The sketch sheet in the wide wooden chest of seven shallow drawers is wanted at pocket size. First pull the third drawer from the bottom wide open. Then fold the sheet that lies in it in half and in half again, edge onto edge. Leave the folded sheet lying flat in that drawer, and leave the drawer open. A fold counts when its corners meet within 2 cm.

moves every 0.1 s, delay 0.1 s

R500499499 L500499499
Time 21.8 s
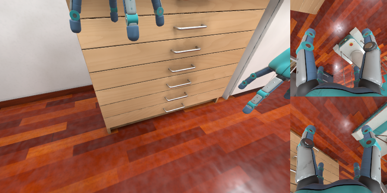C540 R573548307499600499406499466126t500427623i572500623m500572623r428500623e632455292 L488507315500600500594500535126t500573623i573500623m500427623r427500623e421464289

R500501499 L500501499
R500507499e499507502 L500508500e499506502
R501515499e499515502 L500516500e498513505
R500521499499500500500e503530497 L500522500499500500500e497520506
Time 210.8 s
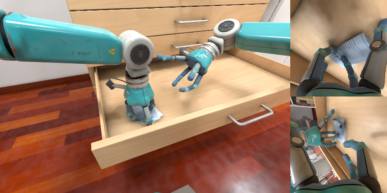C540 R524558337429558461571558459114t500398602i524500623m500525623r399500604e610515304 L495577320504600499455502589126t500596609i513500623m500447623r483500624e431505287

hold
L500498499i501500500
L500496499i504500502
L500494500
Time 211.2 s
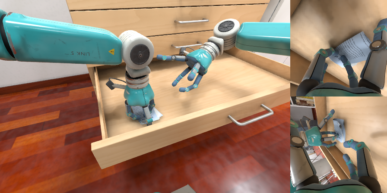C540 R524558337429558461571558459114t500398602i524500623m500525623r399500604e610515304 L495577320504600499455502589126t500596609i510500622m500447623r485500623e431505287

L500493500
L500490500i502500501
L501487499
L501485499
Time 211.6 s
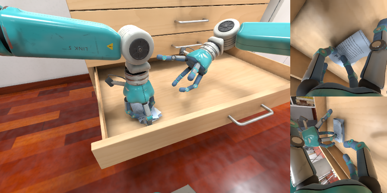C540 R524558337429558461571558459114t500398602i524500623m500525623r399500604e610515304 L495573320504600499455502589126t500596609i513500623m500447623r485500623e430503287

L501485499
L500486499
L500487499
L500491500
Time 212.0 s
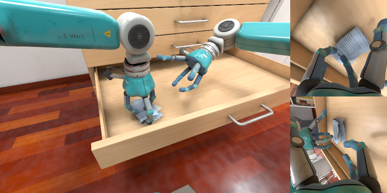C540 R524558337429558461571558459114t500398602i524500623m500525623r399500604e610515304 L495568319505600499455503589126t500596609i513500623m500447623r485500623e429501289

hold
hold
hold
Lr494500499
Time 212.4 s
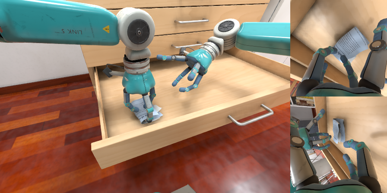C540 R524558337429558461571558459114t500398602i524500623m500525623r399500604e610515304 L495567319504600499455503589126t500596609i513500623m500447623r485500623e429500289

hold
Lr494500499
Lr492500501
Lr491500501
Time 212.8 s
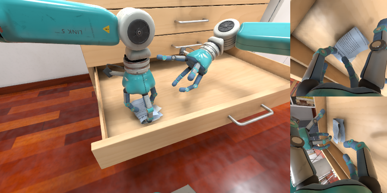C540 R524558337429558461571558459114t500398602i524500623m500525623r399500604e610515304 L495567319504600499455503589126t500596609i513500623m500447623r478500622e429500289

Lr490500501
Lr490500501
hold
hold
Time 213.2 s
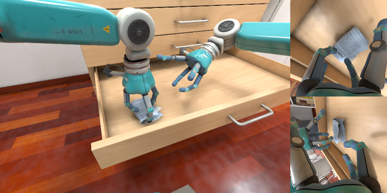C540 R524558337429558461571558459114t500398602i524500623m500525623r399500604e610515304 L495567319504600499455503589126t500596609i513500623m500447623r468500623e429500289

hold
Lm500497501
Lm500489499
Lm500489499
Lm500489498
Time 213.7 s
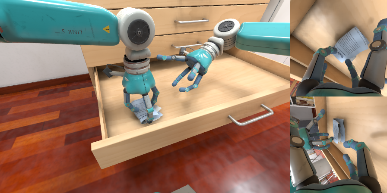C540 R524558337429558461571558459114t500398602i524500623m500525623r399500604e610515304 L495567319504600499455503589126t500596609i513500623m500441623r466500624e429500289

Lm500492499
Lm500493499
Lm500494499
Lm500494499
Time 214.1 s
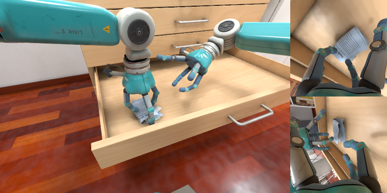C540 R524558337429558461571558459114t500398602i524500623m500525623r399500604e610515304 L495567319504600499455503589126t500596609i513500623m500431622r466500624e429500289

Lm500495499
Lm500495499
Lm500495499
Lm500495498
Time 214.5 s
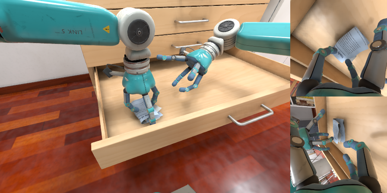C540 R524558337429558461571558459114t500398602i524500623m500525623r399500604e610515304 L495567319504600499455503589126t500596609i513500623m500424621r466500624e429500289

L500499500m500495498
L496500503501500499500m500495498
L493501507503500497500t500499500
L491502509503500497500m500496499
L491502509503500497500m500499499
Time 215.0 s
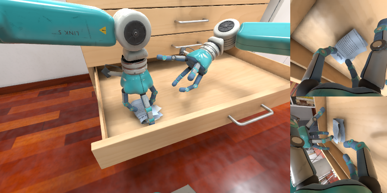C540 R524558337429558461571558459114t500398602i524500623m500525623r399500604e610515304 L493568322507600502455501590126t500595609i513500623m500417618r466500624e425501288

L491502508503500496500t500501500
L491502508503500497500t500500501m500501500
L495504505502500498500t500501500
L498507501t500499501
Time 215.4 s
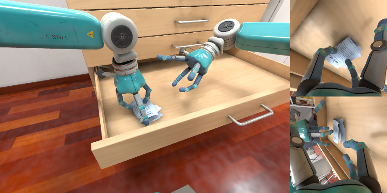C540 R524558337429558461571558459114t500398602i524500623m500525623r399500604e610515304 L490569325511599506456500590126t500596609i513500623m500417618r466500624e421502288

L500509500
L501509499
L500507499
L500504500
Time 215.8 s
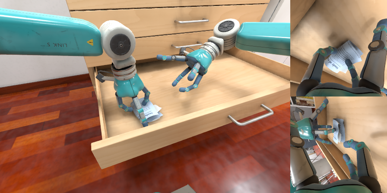C540 R524558337429558461571558459114t500398602i524500623m500525623r399500604e610515304 L489574325512599506455500590126t500595610i513500623m500417618r466500624e422504287

L500503500
L500503500
L500503500
L500503499
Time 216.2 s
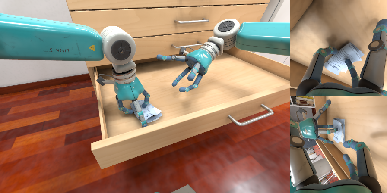C540 R524558337429558461571558459114t500398602i524500623m500525623r399500604e610515304 L489575325512599506456500590126t500595610i513500623m500417618r466500624e423505286

hold
hold
hold
L501499500499500502500
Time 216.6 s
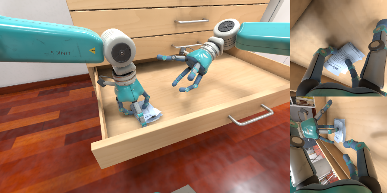C540 R524558337429558461571558459114t500398602i524500623m500525623r399500604e610515304 L489577325512599506456500590126t500595610i513500623m500417618r466500624e423505286

L501500500498500503500
L501500500498500504500
L500499501499500504500
L501499500499500504500r499500500
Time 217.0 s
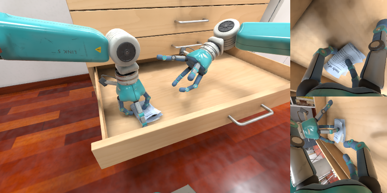C540 R524558337429558461571558459114t500398602i524500623m500525623r399500604e610515304 L490577325508600504455500590126t500595610i513500623m500417618r466500623e426505287

L500500500498500503500
L500500500
L500500499500500501500
hold
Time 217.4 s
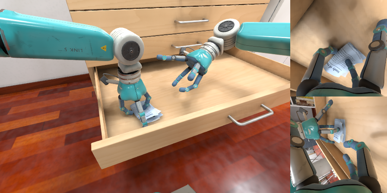C540 R524558337429559461571558459114t500398602i524500623m500525623r399500604e610515304 L490577325504600502456500590126t500595610i513500623m500417618r466500623e428504287

hold
Lr508500500
hold
Lr508500500
Lr508500500
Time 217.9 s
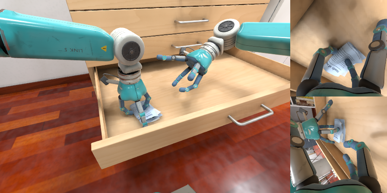C540 R524558337429558461571558459114t500398602i524500623m500525623r399500604e610515304 L490577325504600502456500590126t500595610i514500624m500417618r469500623e428504287

hold
hold
hold
hold
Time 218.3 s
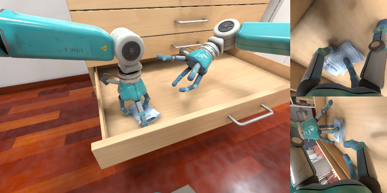C540 R524558337429558461571558459114t500398602i524500623m500525623r399500604e610515304 L490577325504600502456500590126t500595610i515500624m500417618r473500624e428504287

hold
Lr506500501
hold
Lr506500501
Lr508500500
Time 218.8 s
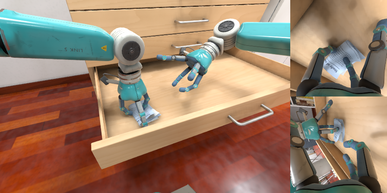C540 R524558337429558461571558459114t500398602i524500623m500525623r399500604e610515304 L490577326504600502456500590126t500595610i515500624m500417618r475500625e428504287

Lr508500499
Lr509500498
Lr510500498
Li498500499r510500498
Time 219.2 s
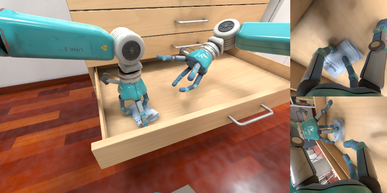C540 R524558337429558461571558459114t500398602i524500623m500525623r399500604e610515304 L490577326504600503456500590126t500595610i515500624m500417618r479500625e428504287

hold
hold
hold
L499501499500500499500
L498501499501500498500
